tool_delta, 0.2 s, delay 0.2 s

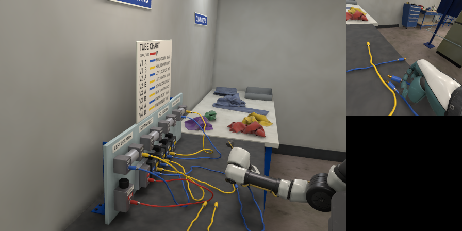R 329 625 1214, -16 89 42, 94 0 35, 0, tips 17 37 107, 19 53 109, 7 45 62, -10 43 56, -22 42 51. Base. Camera 1510, 1 26 96, 100 -3 0

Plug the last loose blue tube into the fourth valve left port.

R537484425505513490500t502515491i503486490m500500500r500500500l501499501 B500500500
